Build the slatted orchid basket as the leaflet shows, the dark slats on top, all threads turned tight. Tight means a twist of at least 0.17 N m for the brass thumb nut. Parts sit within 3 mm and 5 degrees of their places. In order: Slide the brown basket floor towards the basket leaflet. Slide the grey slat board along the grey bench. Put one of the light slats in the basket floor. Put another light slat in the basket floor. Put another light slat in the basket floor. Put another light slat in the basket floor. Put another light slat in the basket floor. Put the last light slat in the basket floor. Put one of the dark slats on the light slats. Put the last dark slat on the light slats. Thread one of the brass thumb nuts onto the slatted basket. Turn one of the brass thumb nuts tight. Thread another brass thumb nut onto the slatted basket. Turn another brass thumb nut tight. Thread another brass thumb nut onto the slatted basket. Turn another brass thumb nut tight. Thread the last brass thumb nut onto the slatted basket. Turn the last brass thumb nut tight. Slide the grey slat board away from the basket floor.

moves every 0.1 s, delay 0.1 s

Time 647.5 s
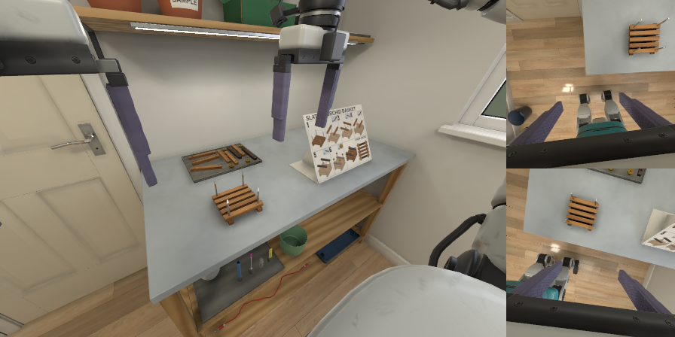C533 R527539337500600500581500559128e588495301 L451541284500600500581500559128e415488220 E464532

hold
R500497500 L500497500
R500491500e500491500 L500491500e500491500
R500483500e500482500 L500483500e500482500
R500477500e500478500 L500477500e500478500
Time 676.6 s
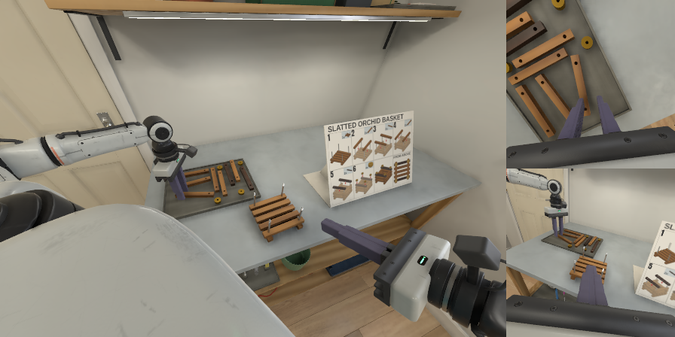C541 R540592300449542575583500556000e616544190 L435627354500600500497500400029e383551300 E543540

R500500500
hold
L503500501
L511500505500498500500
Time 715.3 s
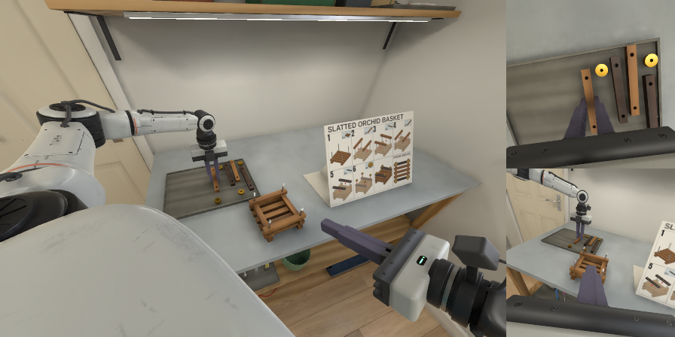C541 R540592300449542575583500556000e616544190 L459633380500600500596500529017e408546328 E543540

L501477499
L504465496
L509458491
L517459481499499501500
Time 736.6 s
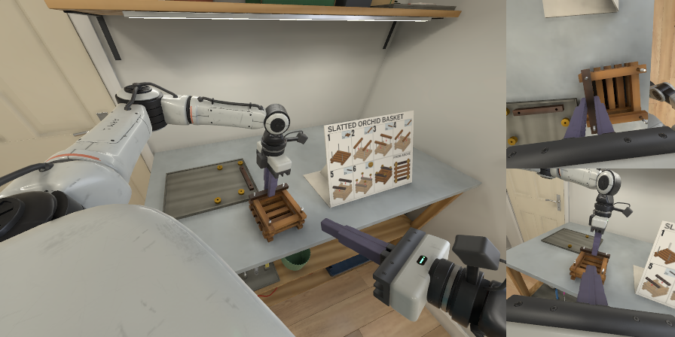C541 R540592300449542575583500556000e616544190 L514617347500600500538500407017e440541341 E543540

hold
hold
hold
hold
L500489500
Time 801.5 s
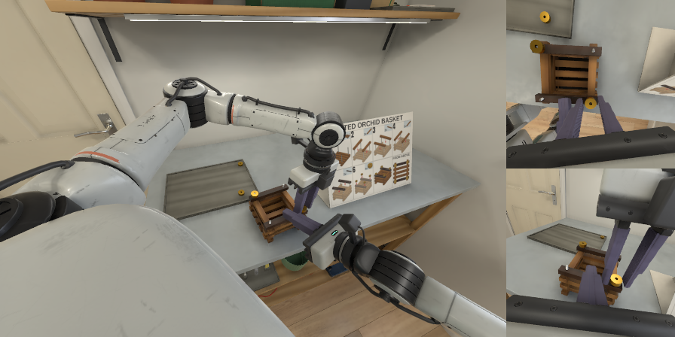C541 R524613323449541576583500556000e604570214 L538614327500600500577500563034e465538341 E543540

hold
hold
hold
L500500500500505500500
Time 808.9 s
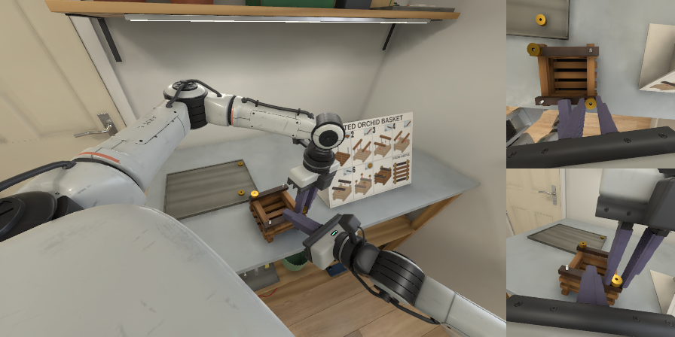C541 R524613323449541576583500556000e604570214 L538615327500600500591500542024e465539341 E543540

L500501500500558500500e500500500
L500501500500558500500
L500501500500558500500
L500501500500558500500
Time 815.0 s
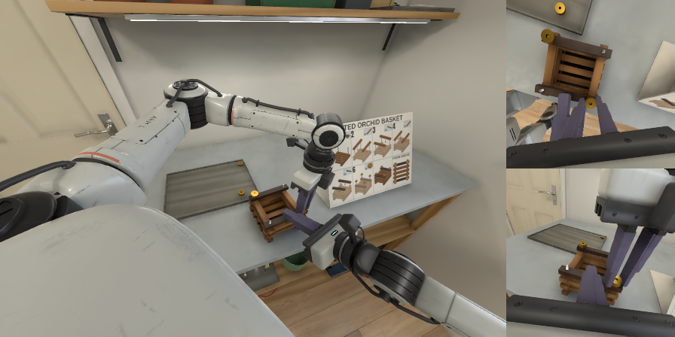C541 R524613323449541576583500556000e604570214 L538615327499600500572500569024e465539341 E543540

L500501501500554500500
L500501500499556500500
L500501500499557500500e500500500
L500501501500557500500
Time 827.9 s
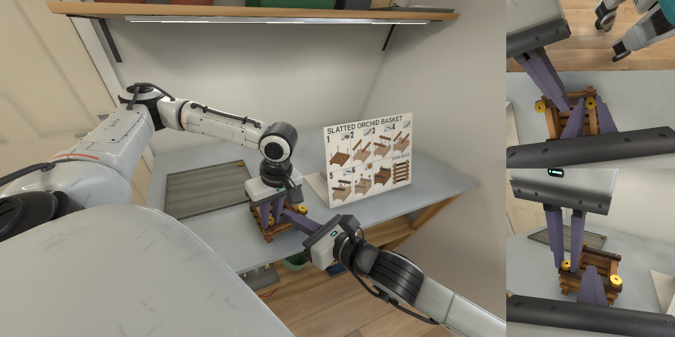C541 R524614323449541576583500556000e604571214 L512615316500600500406500467024e442541341 E543540

L501502501500554500500
L501502501500554500500e501500500
L501502501500554500500
L501502501500554500500
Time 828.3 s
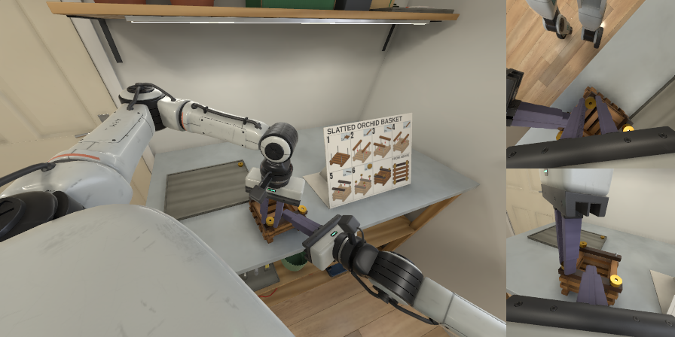C541 R524614323449541576583500556000e604571214 L512615316500600500411500545024e442540341 E543540

L501502500500554500500e501499500
L501502500500554500500
L500502500500551500500
L500502500500532500500
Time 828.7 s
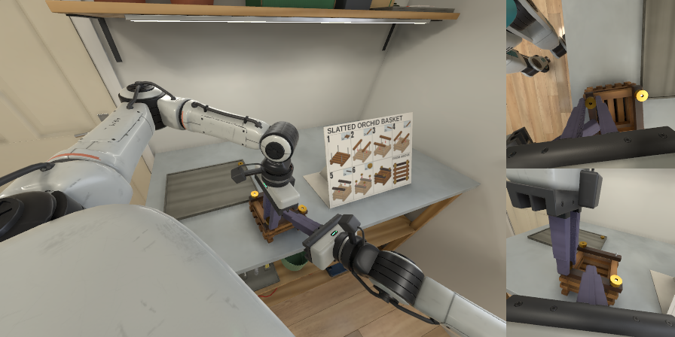C541 R524613323449541576583500556000e604570214 L512615316500600500471500596024e442540341 E543540

hold
L500502501500502500500
hold
hold
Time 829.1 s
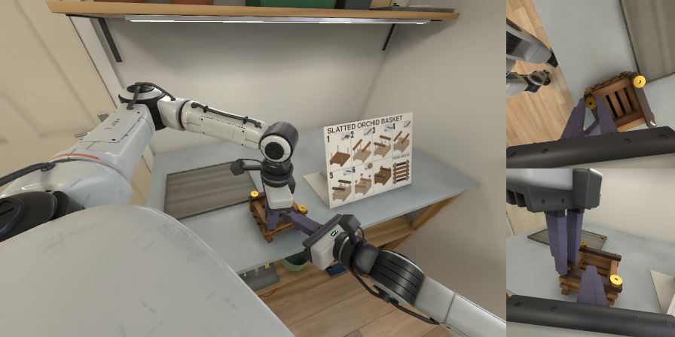C541 R524613323449541576583500556000e604570214 L512615316500600500489500599024e442540341 E543540

L500502500500500501510
hold
hold
hold
L501500501500496500500
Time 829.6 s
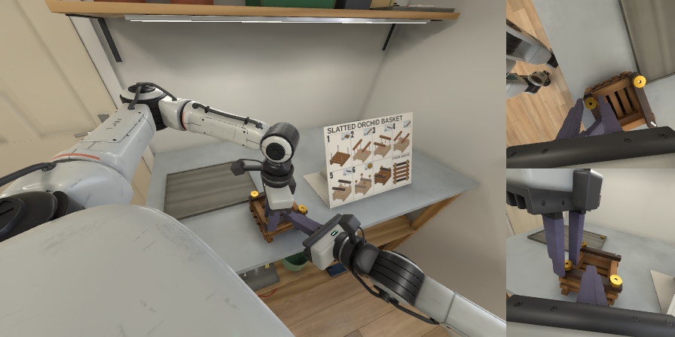C541 R524613323449541576583500556000e604570214 L512615316499600500489500599034e442540341 E543540

L501500501500476500500
L500500500500454500500e499499500
L500500500500444500500
L500500500500442500500e498498500
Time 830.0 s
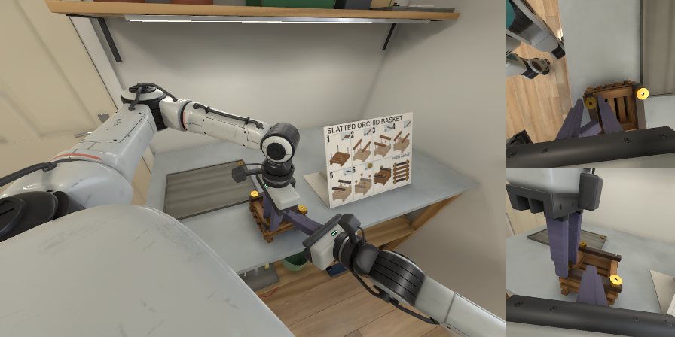C541 R524613323449541576583500556000e604570214 L512615316499600500455500589034e442540341 E543540

L500500501500442500500
L500500501501442500500
L500500500501442500500e500498500
L500500500500442500500
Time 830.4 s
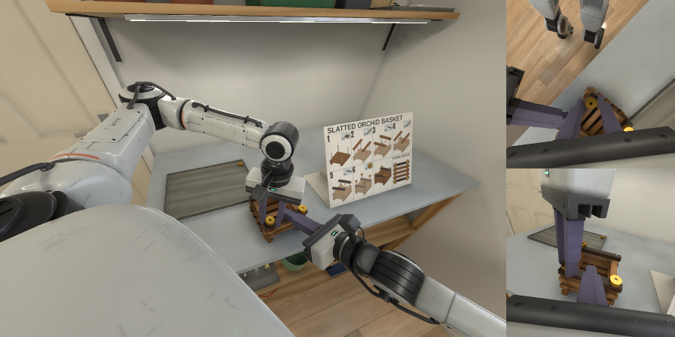C541 R524613323449541576583500556000e604570214 L512615316500600500403500523034e442540341 E543540

L500500500500442500500
L500500501500442500500e499499500
L500500500500442500500
L500499500500442501500
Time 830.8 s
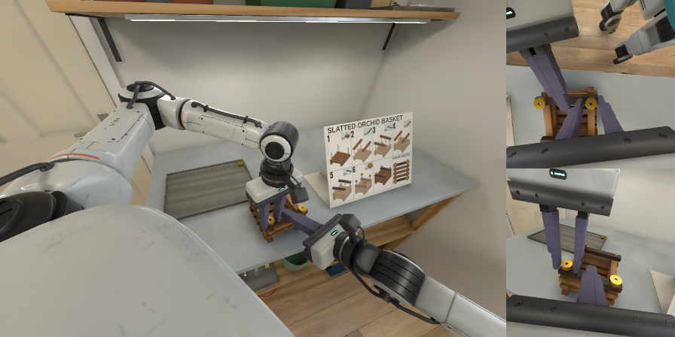C541 R524613323449541576583500556000e604570214 L512615316500600500420500440034e442540341 E543540

L500500500500443501500e502497500
L500500500500443500500
L500499501500442500500
L499500501500442500500
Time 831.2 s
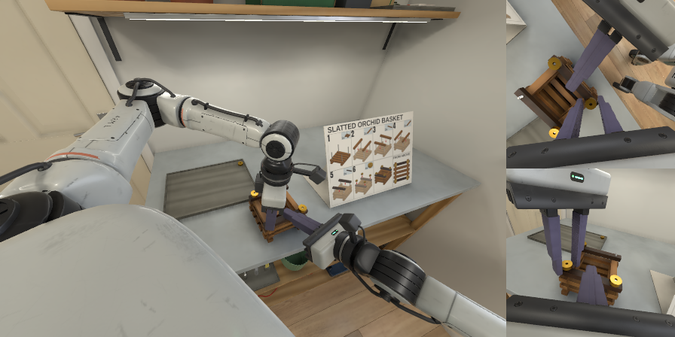C541 R524613323449541576583500556000e604570214 L512614316500600500483500402034e442538341 E543540

L500501500500442500500
L500500500500442500500e500499500
L500500500500442500500
L500500500500442500500e500497500
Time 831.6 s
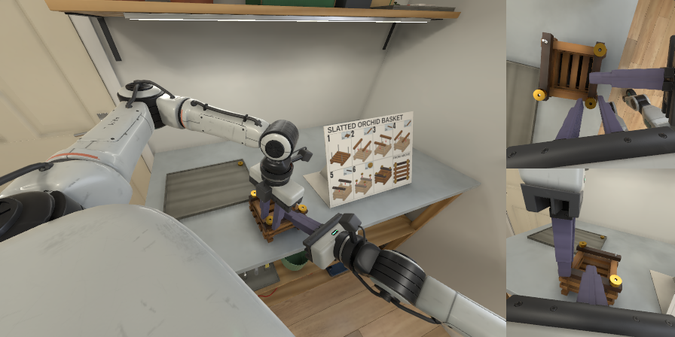C541 R524613323449541576583500556000e604570214 L512614316500600500573500431034e442539341 E543540

L500500500500442500500
L501499501500442500500
L500500501500442500500e499500500
L500500500500446500466
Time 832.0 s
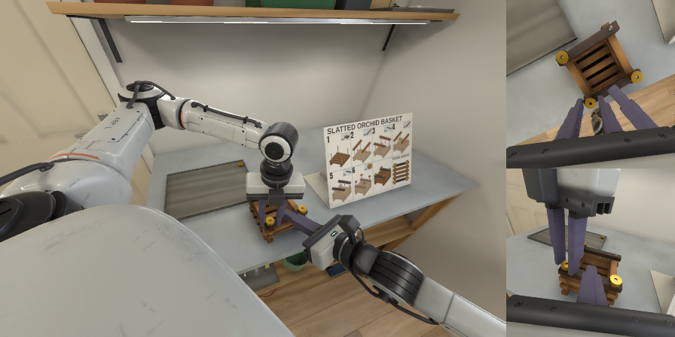C541 R524614323449541576583500556000e604571214 L512615316500600500599500512034e442540341 E543540

L500500500500467500500
L500500500500489500500
hold
L500501500500500500500
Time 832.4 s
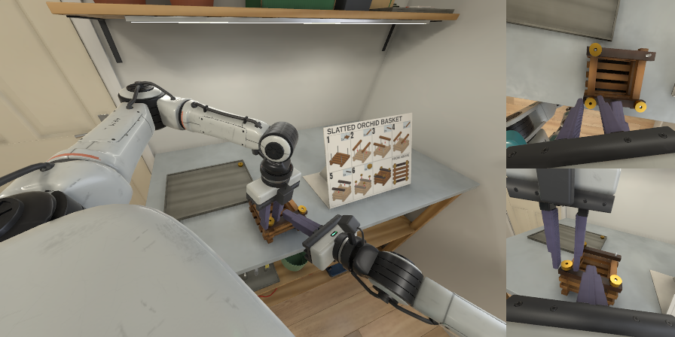C541 R524614323449541576583500556000e604571214 L512615316500600500581500559025e442540341 E543540

hold
L500501500500504500500
L500501500500524500500
L500501500500546500500e499499500
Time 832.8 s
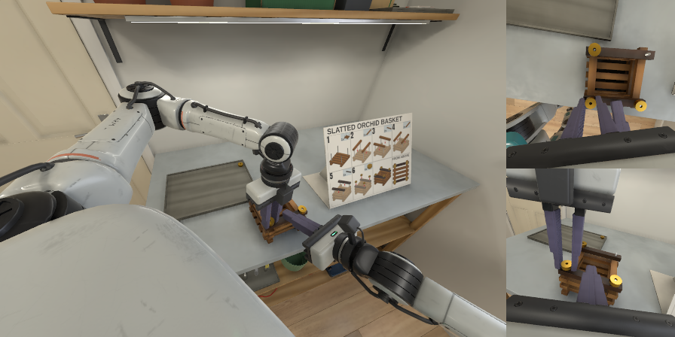C541 R524614323449541576583500556000e604571214 L512615316500600500585500553024e442540341 E543540

L500501500500556500500
L500501500500558500500
L500501500499558500500e500500500
L500501500499558500500
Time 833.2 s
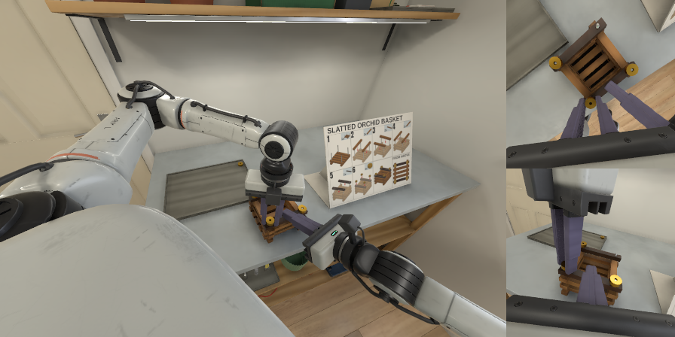C541 R524613323449541576583500556000e604570214 L512614316500600500599500484024e442540341 E543540

L500501500500558500500
L500501500500558500500e501500500
L500501500500558500500
L500501500500557500500
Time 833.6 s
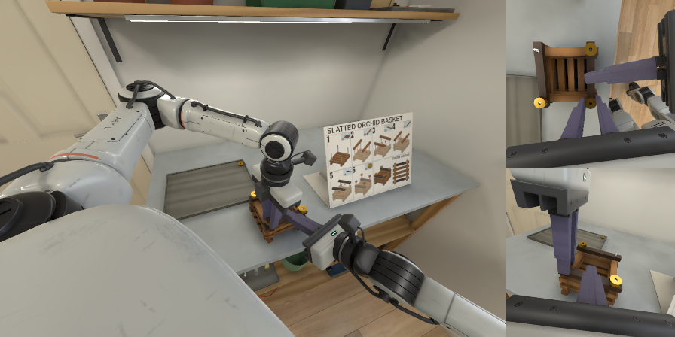C541 R524614323449541576583500556000e604570214 L512614316500600500551500414024e442540341 E543540

L500501500500557500500e500499500
L500501500500558500500
L500501501500558500500
L500501501499558500500e499501500
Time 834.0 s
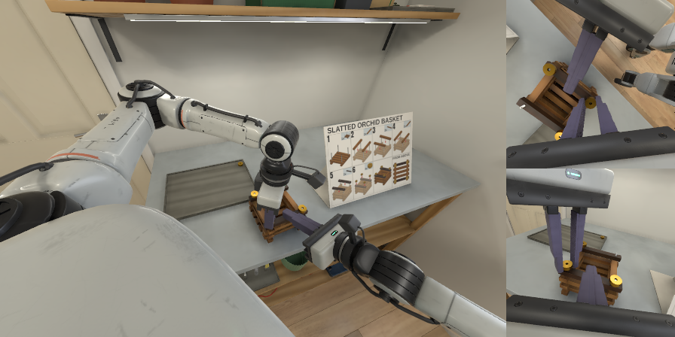C541 R524613323449541576583500556000e604570214 L512614316500600500458500409024e442539341 E543540

L500501501499558500500
L500501501500558500500
L500501501500558500500e501499500
L500501501500558500500
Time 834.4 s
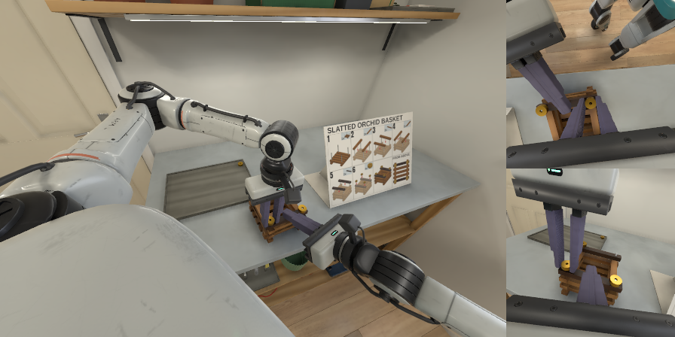C541 R524613323449541576583500556000e604570214 L512614316500600500403500474024e442540341 E543540

L500501501500558500500
L500501501500558500500e500499500
L500501501500558500500
L500501501500558500500
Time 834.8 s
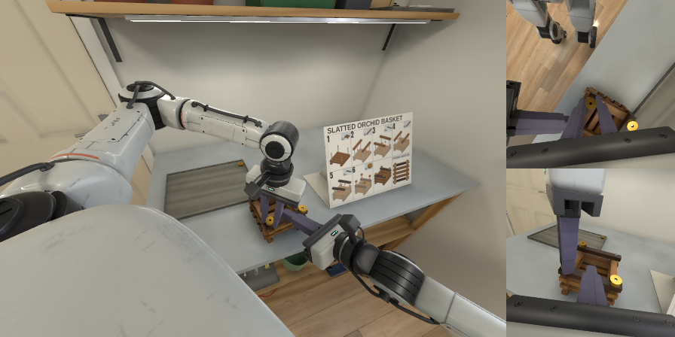C541 R524613323449541576583500556000e604570214 L512614316500600500418500558024e442540341 E543540

L500501501499558500500
L500501501499554500500e499500500
L500501501500533500500
L500501500500512500500
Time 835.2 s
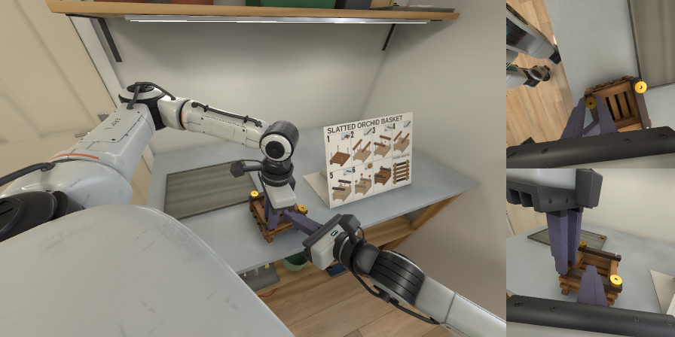C541 R524613323449541576583500556000e604570214 L512614316499600500485500599024e442540341 E543540

hold
hold
L500501501500500500510
hold
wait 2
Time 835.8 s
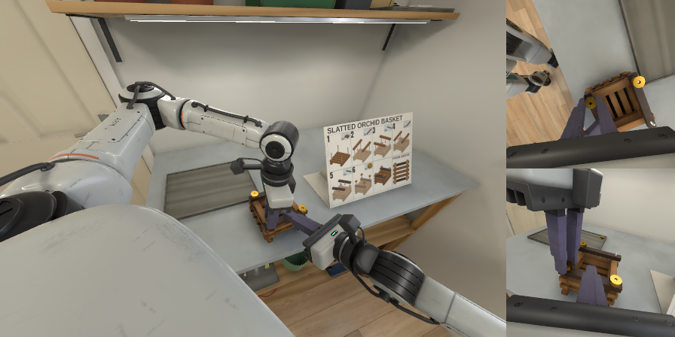C541 R524613323449541576583500556000e604570214 L512614316499600500489500599024e442540341 E543540

hold
hold
L500500500500496500500
L500500500500476500500
